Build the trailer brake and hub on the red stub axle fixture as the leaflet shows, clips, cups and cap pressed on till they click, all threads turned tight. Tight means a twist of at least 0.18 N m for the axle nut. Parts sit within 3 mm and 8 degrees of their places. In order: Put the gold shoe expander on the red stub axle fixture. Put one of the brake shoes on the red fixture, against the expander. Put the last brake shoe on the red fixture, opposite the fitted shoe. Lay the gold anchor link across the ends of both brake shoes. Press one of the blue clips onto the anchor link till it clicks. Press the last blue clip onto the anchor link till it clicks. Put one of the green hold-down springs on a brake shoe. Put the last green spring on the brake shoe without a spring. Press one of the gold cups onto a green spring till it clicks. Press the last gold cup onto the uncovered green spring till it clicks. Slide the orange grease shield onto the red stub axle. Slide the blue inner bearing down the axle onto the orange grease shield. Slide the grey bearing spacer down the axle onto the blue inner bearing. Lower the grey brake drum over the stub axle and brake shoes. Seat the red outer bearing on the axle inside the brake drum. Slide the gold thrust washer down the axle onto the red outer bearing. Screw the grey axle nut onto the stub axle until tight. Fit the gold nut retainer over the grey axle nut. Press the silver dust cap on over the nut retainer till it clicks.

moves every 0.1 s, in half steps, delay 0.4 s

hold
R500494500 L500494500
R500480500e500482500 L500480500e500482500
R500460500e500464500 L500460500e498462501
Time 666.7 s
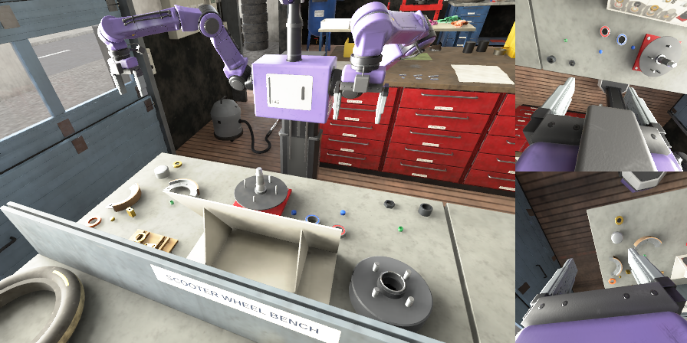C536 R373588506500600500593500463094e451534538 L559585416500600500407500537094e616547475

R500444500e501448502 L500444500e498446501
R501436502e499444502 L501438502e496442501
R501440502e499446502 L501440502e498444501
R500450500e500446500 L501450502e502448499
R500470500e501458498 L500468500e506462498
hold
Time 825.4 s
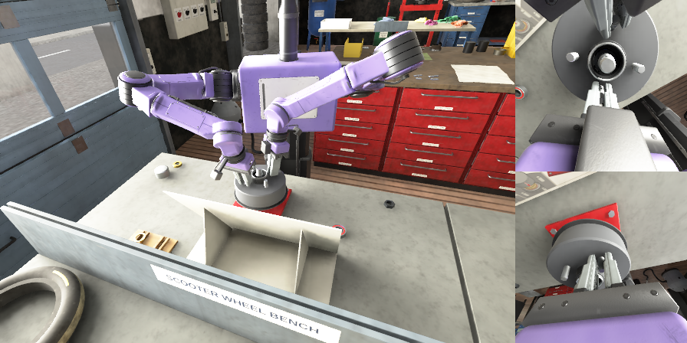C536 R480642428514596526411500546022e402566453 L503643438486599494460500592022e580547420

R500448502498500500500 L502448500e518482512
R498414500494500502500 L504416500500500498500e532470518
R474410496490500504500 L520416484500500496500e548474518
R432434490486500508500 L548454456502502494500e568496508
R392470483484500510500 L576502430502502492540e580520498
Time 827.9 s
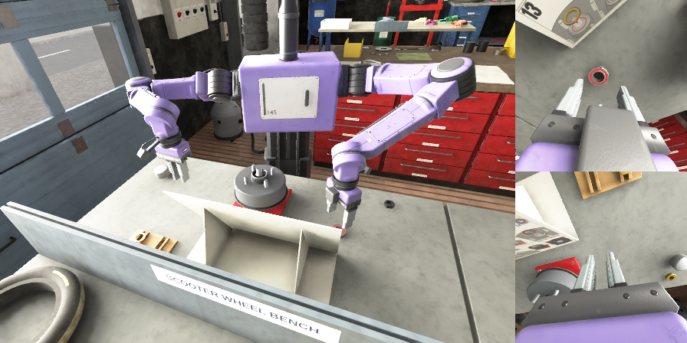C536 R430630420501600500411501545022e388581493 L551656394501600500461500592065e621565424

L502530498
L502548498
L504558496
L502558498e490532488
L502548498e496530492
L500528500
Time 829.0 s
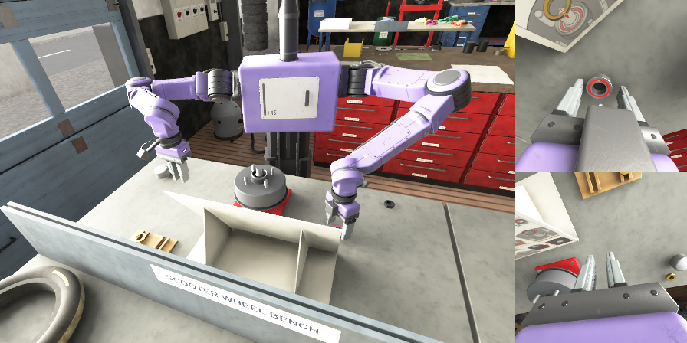C536 R430630420501600500411501545022e388581493 L551668394501600500461500592065e619572421

L500500500500500500490
L500500500500500500490
L500500500500500500490
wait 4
L500484502
L496468504
L474446518
L450432534
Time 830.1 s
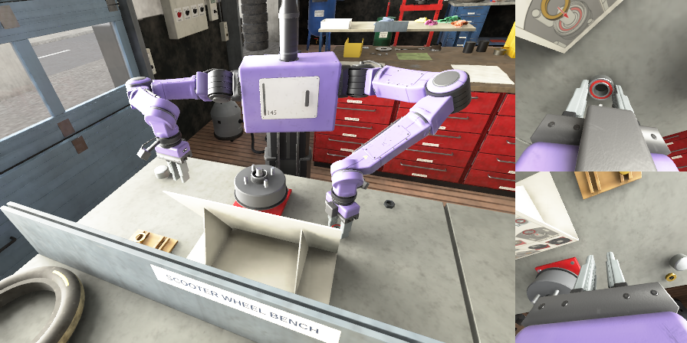C536 R430630420501600500411501545022e388581493 L551669394501600500461500592046e618572421

L424424552e460454490
L412424560e450452488
L406428564e438454486
L406430566e430452488
L406430566e426450492
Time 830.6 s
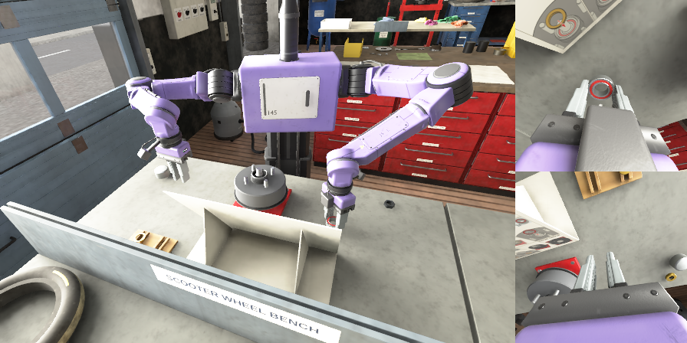C536 R430630420501600500411501545022e388581493 L547660397500600500461500592046e617567422

L406430566e422448498
L404430566e420454500
L404430564500498500500
L404428564
L406428564e416456516
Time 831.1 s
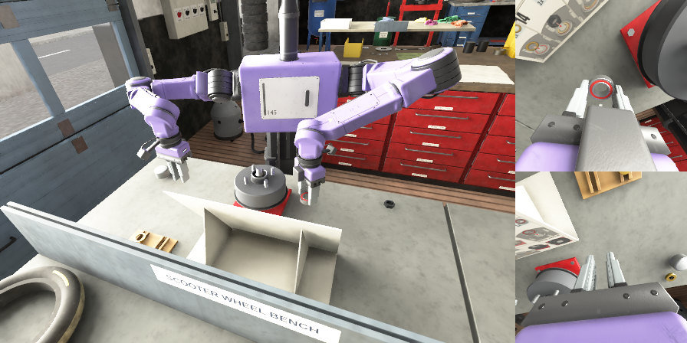C536 R430630420501600500411501545022e388581493 L527645410501600500461501592046e605557419

L406428566e418462520
L408436564e418468522
L416460558e422480518
L430492548
L456520532
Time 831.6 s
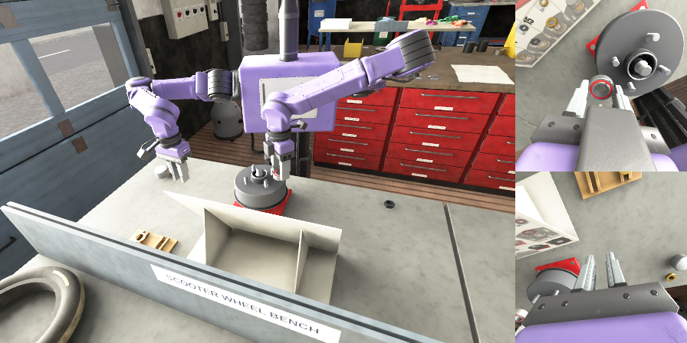C536 R430630420501600500411501545022e388581493 L505629425501600499460501592046e583545421

L480534514
L496528502
hold
hold
hold
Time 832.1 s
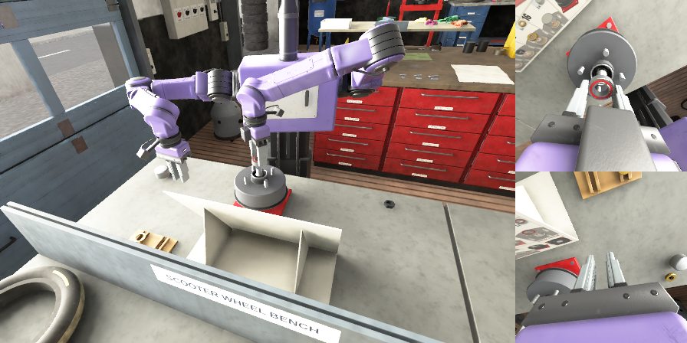C536 R430630420501600500411501545022e388581493 L492626434501600500460501592046e571543424

hold
L500508502
L502518500
L502530502
L502534500
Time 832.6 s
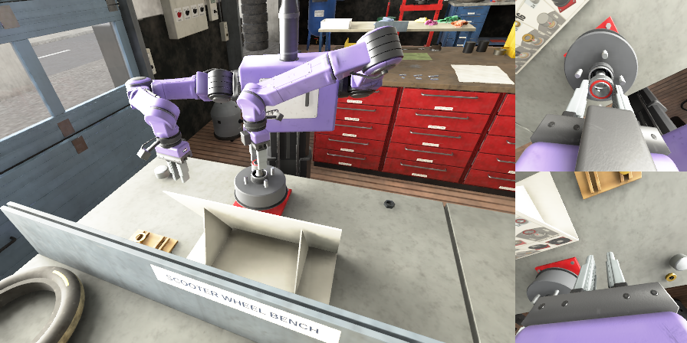C536 R430630420501600500411501545022e388581493 L492629434501600500460501592046e569544423

L500534500
L500530500e496518490
L500522500e498516492
Le502510494
hold
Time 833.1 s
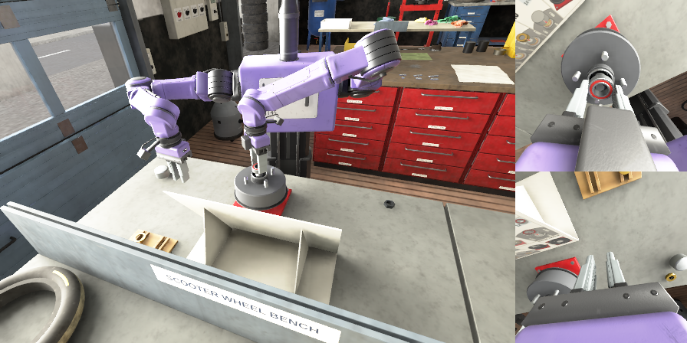C536 R430630420501600500411501545022e388581493 L492633434501600500460501592046e568546423

L502506500500500500500
hold
hold
L502498500
L502488500
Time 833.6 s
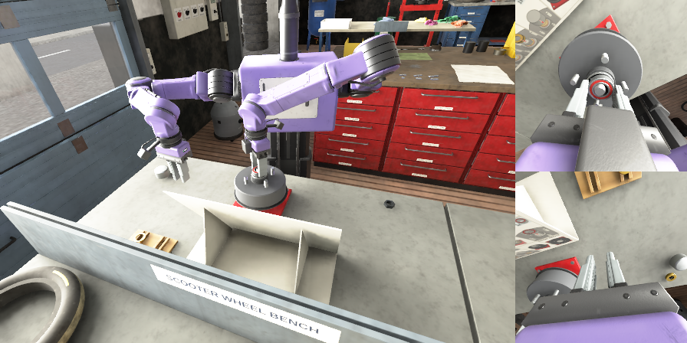C536 R430630420501600500411501545022e388581493 L492636434500600500460500592046e568548422

L500474500
L500462500
L500460500
L500466502
L500478500
hold
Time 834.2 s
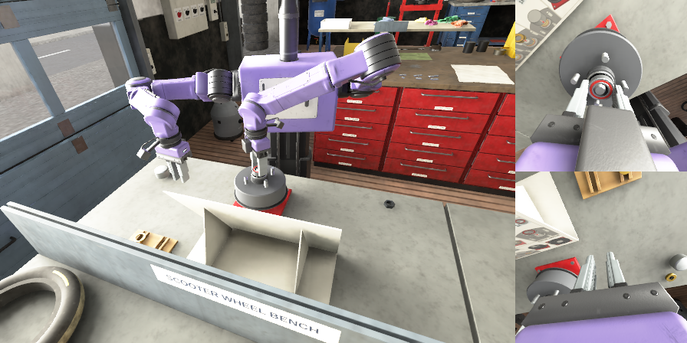C536 R430630420501600500411501545022e388581493 L492634434500600500460500592046e569546422

hold
hold
hold
L502508500
L502518500
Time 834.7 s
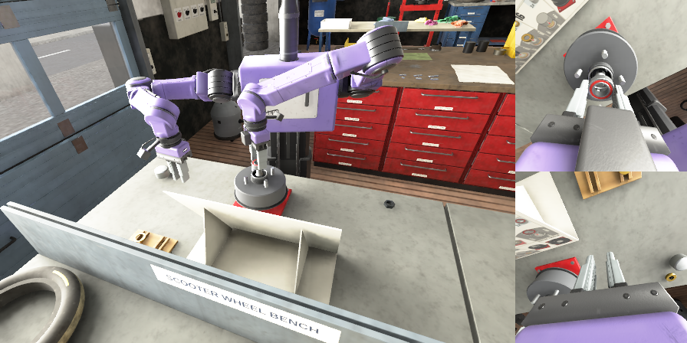C536 R430630420501600500411501545022e388581493 L492629434500600500460500592046e570544423

L502530500e494516492
L500534500e492520490
L500536500
L500532500
L500522500
hold
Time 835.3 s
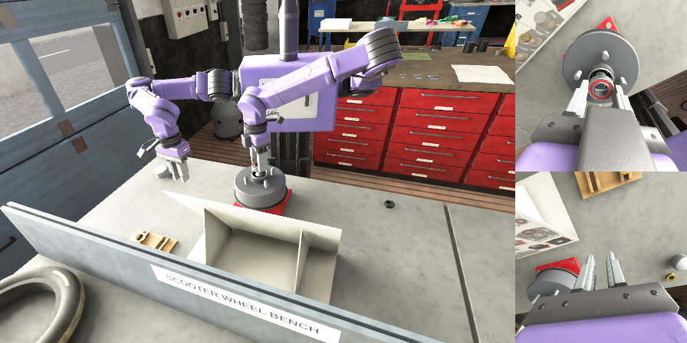C536 R430630420501600500411501545022e388581493 L492632434500600500460500592046e569545423

L500504502
hold
hold
L500500502500500500510
L500500502500500500509
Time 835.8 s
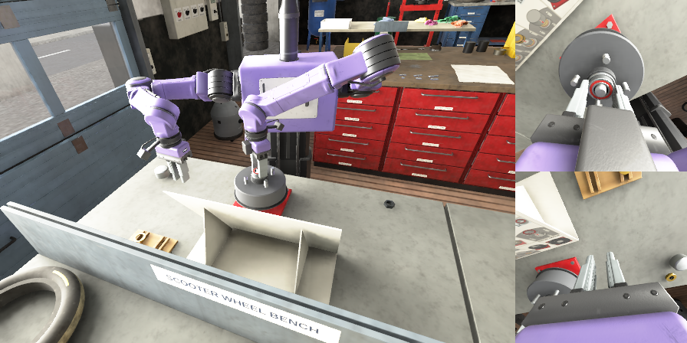C536 R430630420501600500411501545022e388581493 L492637433500600500460500592046e568548422

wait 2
L500492500
L502480500502500498500
L504474500506500490500
L508478502510500476500
L510488504516500464500
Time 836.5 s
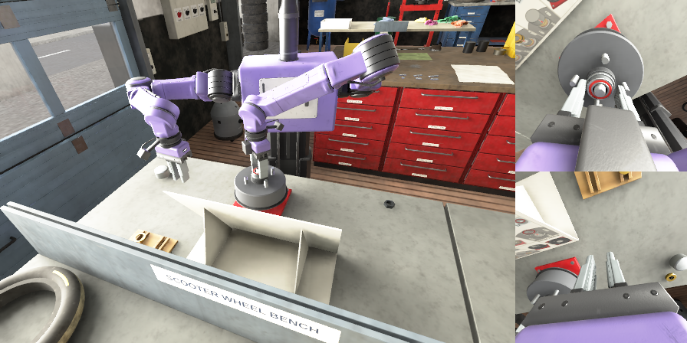C536 R430630420501600500411501545022e388581493 L492637434501600500460501592055e567548422

L510492506518500458500e438514514
L510492506518500460500e442516512
L508494506514500470500
L506496504508500480500
L504498502
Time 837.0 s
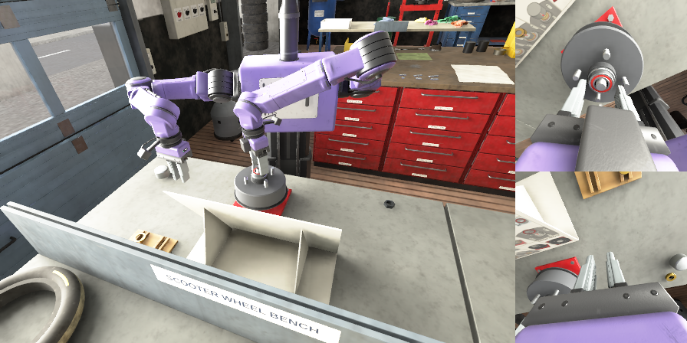C536 R430630420501600500411501545022e388581493 L493633434511599505460500592055e564547423

hold
hold
L500500500500500500470
hold
hold
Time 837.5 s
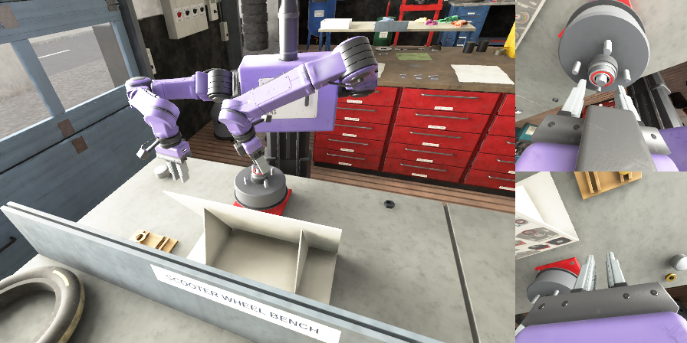C536 R430630420501600500411501545022e388581493 L494632435531594514460500592055e555549425

hold
L502502500
L502508500
L502514500
L502518500
L502520500
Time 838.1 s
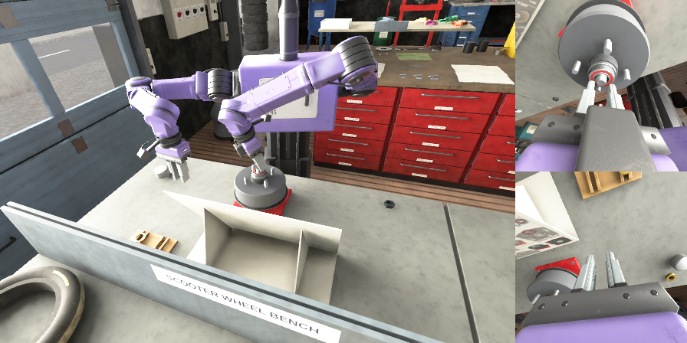C536 R430630420501600500411501545022e388581493 L494632435531594514460500592025e555549425

L502520500
L502528500
L502534500
L502536500
L500524500
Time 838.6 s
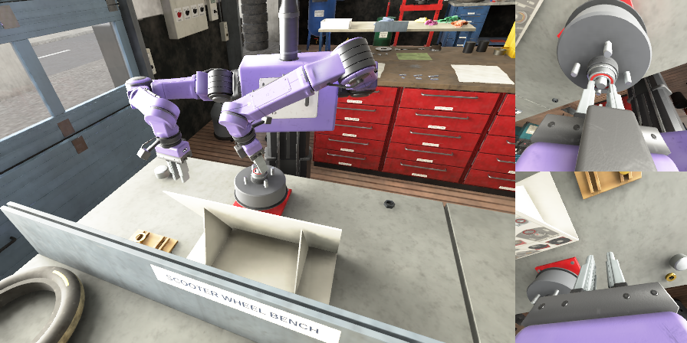C536 R430630420501600500411501545022e388581493 L495634435531594514460500592025e555550425

L500524500
hold
L496502498500500500500
hold
hold
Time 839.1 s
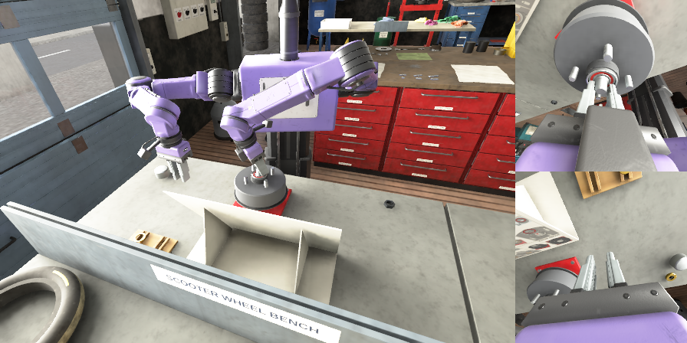C536 R430630420501600500411501545022e388581493 L495637435531594514460499592025e554551425

L498500498
L500500500
R500500500500500500531
R490506494500504500500 L500486500
R478514484500508500500 L500468500
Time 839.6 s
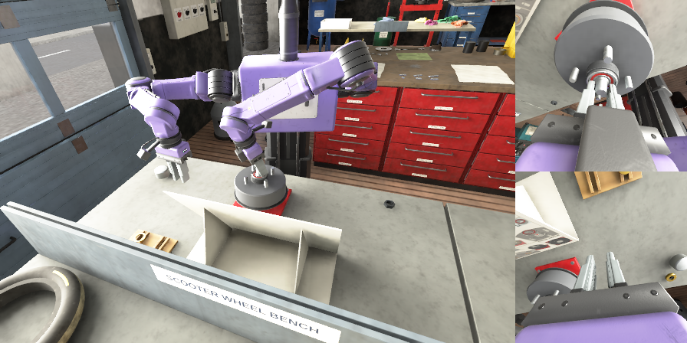C536 R430630420501600500411501545022e388581493 L494637435531594515460499592025e554551425

R452526466500516500500 L506436496500500502500e524466506
R430538450500524500500 L516412490498500506500e544452508
R410550436500530502500 L546422470494500512500e580454496
R400556430500534502500 L578458448492500516500e614470485
R396558426498536502500 L606494430492500518500e638490475
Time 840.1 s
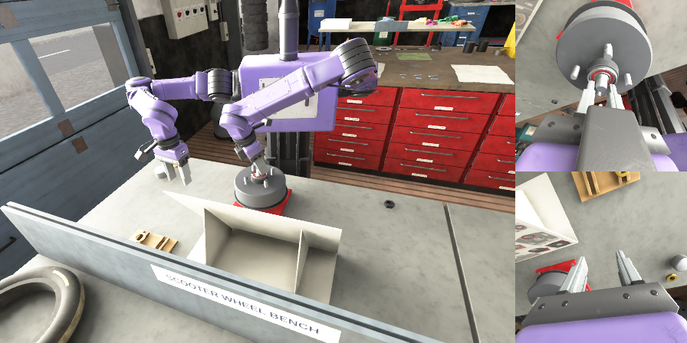C536 R428631419501600500412501548053e388581493 L494634435531594514460499592025e555550425

R396556424498536502500 L618510423492500518500e648504479
R400556426498536502500 L622514423492500518500e650514487
R404554432500534502500 L620514423492500516500e650520499
R426552450498526502500 L620514425492500516500e648528509
R454548470 L620514425492500516500e644536521
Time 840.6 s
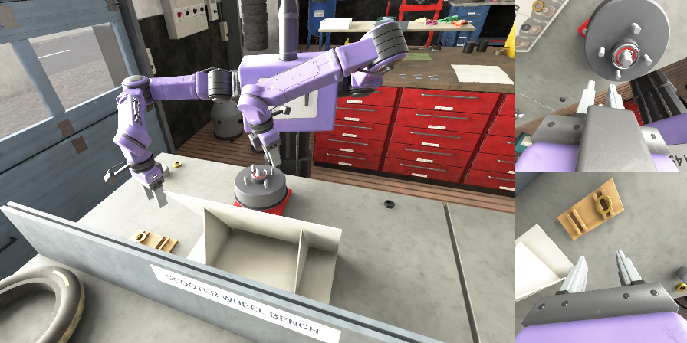C536 R409642405501600501425501566053e388578487 L507624426521597510460499592025e572543424

R482534486 L618514425492500516500e640542531
R496518496 L616514427492500516500e630548539
L598510438492500512500e600542536
R500502502 L574508452494500508500
L542504472496500504500
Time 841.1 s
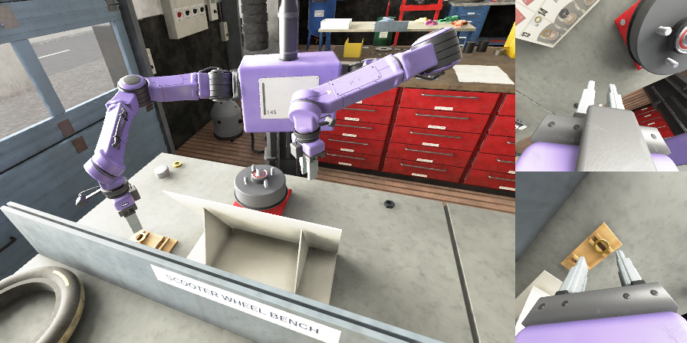C536 R393654394500600500439500579053e391576475 L535627408507600504460499592025e610549425

hold
hold
L502500500
hold
hold
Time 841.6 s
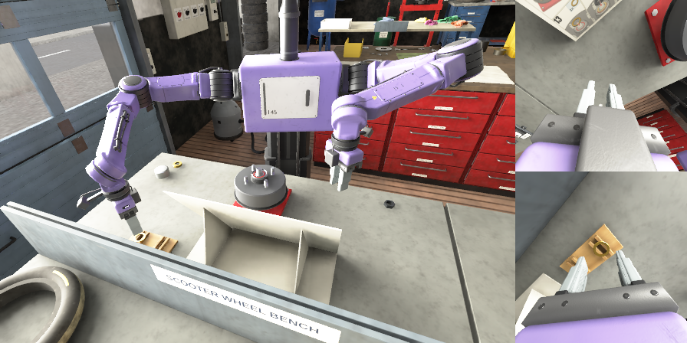C536 R393654394500600500438500579053e391576475 L549628399500600500460500592025e624555430

hold
R500512500
R500528500
R502548500
R502560500
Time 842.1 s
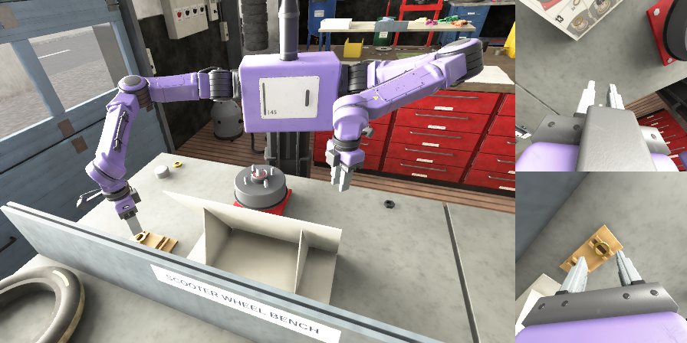C536 R393654394500600500439500579053e391576475 L550628399500600500460500592025e625555431

R502558500
R500546500500500500500
R500526500
hold
hold
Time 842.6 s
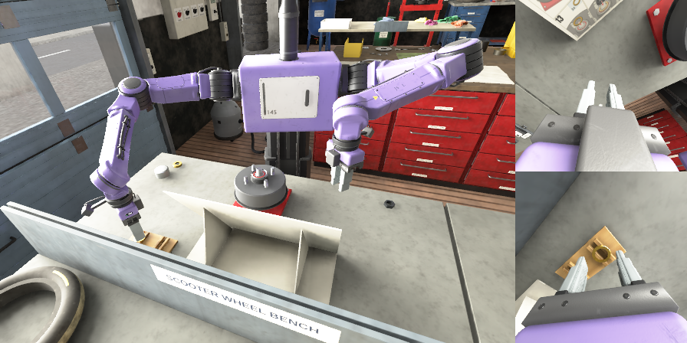C536 R393663394500600500439500579053e391577472 L549628399500600500460500592025e625555431

R500500500500500500460
R500500500500500500460
R500500500500500500460
R500500500500500500490
R500500500500500500490
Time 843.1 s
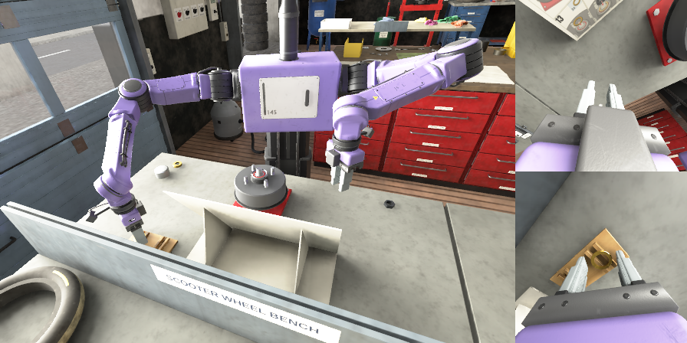C536 R393667394500600500438500579053e392578471 L549628399500600500460500592025e625555431

R500500500500500500490
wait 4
R500484500
R502466502
R514436504
R532418512
R564422524
R594440538
R616460549
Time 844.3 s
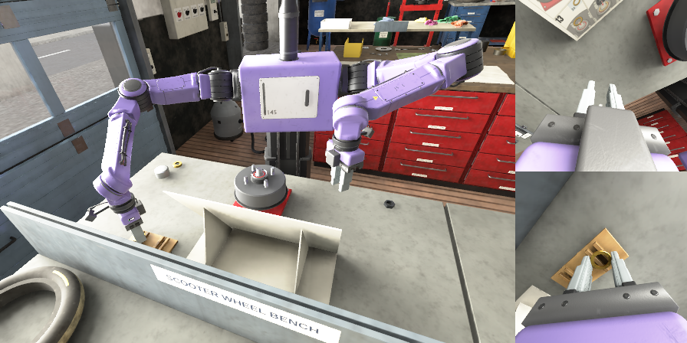C536 R393665394500600500438500579036e392577471 L549628399500600500460500592025e625555431

R624466551
R626468551e496504516
R626468551
R626468551 L500500500
R626468551
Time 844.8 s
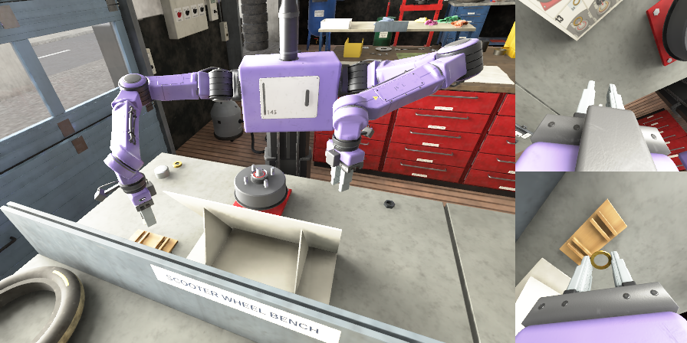C536 R409650400500600499439500579036e389575480 L549628399500600500460500592025e625555431

R628468553
R628468553502498500500
R628468553
R626468551
R626468551e532450436
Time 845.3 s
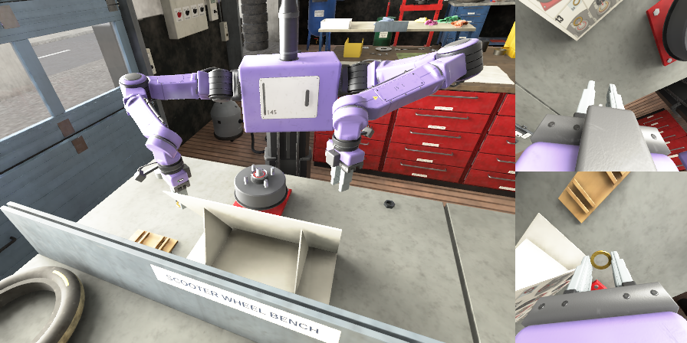C536 R432644409500600499438500579036e389574480 L549628399500600500460500592025e625555431

R626468551
R628468553
R626468553 L500500500
R624468551
R618472547e578440428
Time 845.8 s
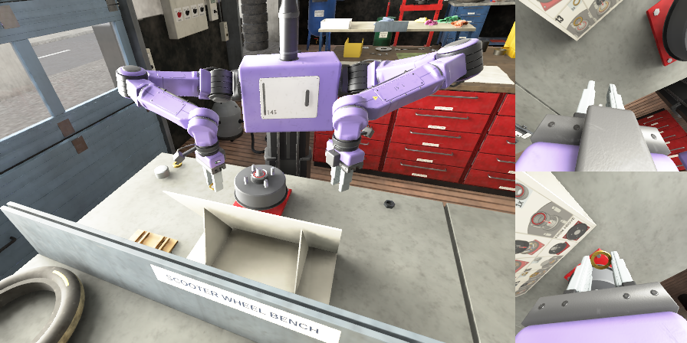C536 R461636421499600500438500578036e396563467 L549628399500600500460500592025e625555431

R592486538
R562500526
R530506514
hold
hold
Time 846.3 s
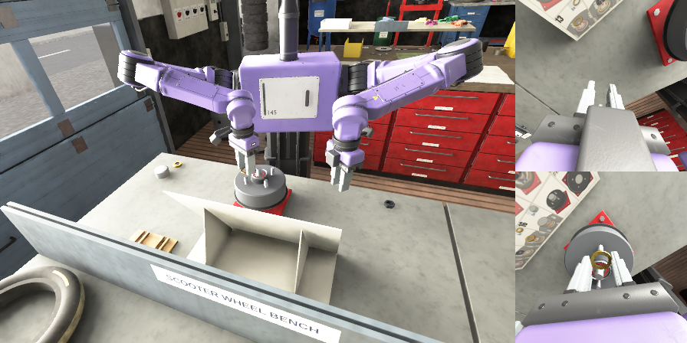C536 R486630431499600500438499578036e411549452 L549628399500600500460500592025e625555431

R502500500500498498500
R502500500
hold
hold
R500510500
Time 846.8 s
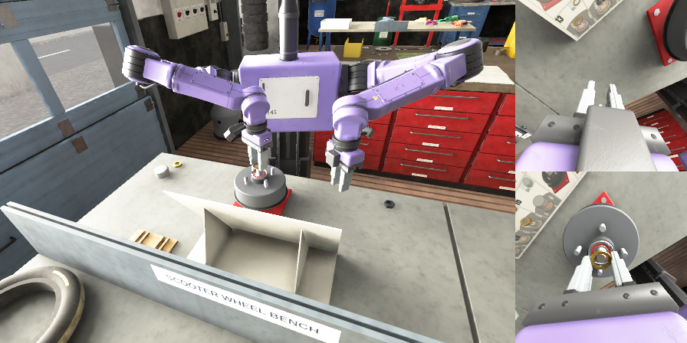C536 R491630433500600500438500578036e414549449 L549628399500600500460500592025e625555431

R502518500
R502526500
R502528500
R500528500
R500526500
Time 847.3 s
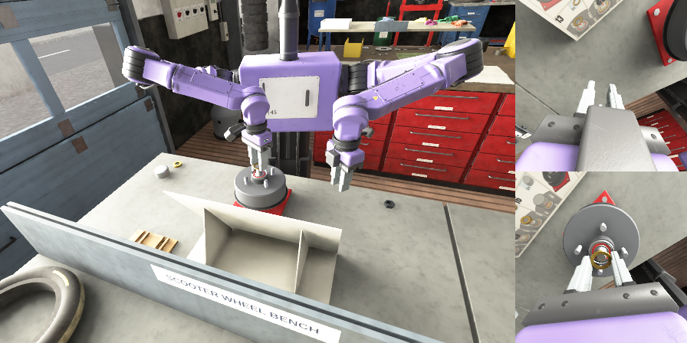C536 R492631433500600500437500578036e414549449 L549628399500600500460500592025e625555431

hold
hold
R500502500
hold
hold
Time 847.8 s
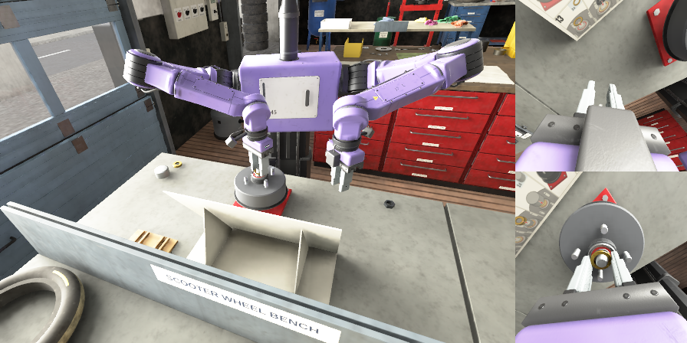C536 R492636433500600500437500578036e415551447 L549628399500600500460500592025e625555431

R500500500500500500510 L514506506500498500523
R500498500500500500509 L530514512500494500500
R500486500 L562530524500490500500
R496472496 L588542534500486500500e576538556
R476462476e472500528 L608552545500482500500e592556576
R452464454e456514538 L616556549500482500500
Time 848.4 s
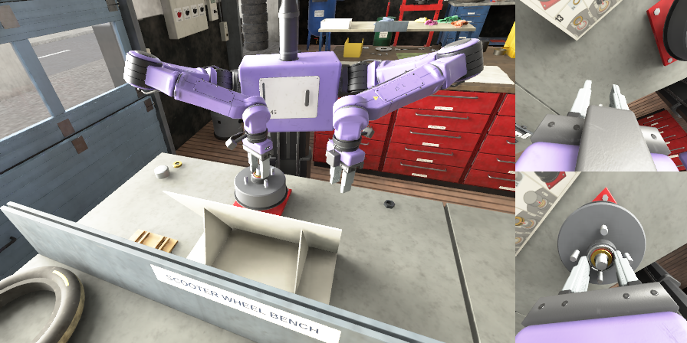C536 R492638433500600500437500578046e415551446 L550629399500600500460500591048e625555431

R426476432e444528546 L618556549500480500500
R406488424e444534550 L616558549502482500500
R390498433e440542560 L616558549502480498500
R380498451e436546574 L618558549502480498500
R374500477e434552590 L618556547500480498500
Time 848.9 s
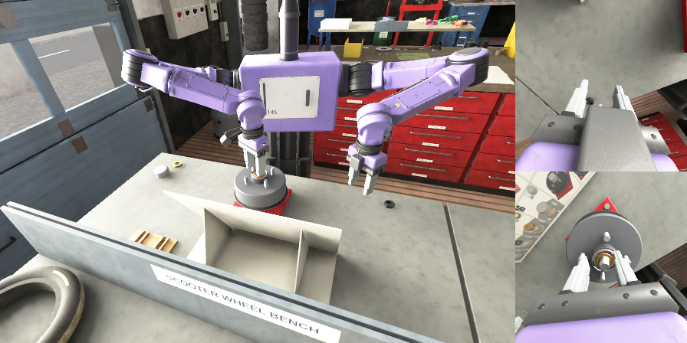C536 R486631427500600500437500578045e409552452 L572639408500600499449500586048e644567448

R370498493e438558600 L608554544500482498500
R368500503e444566606 L578552534500488498500
R366500505 L546548520
R368502505 L518534506
R376502505
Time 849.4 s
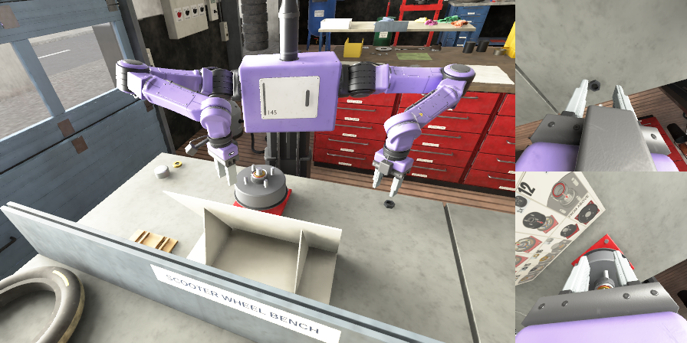C536 R462631417501600500437500578045e395563468 L596651418499600500437500578048e655587477

R402500506 L502506498
R430500506
R462498504
hold
hold
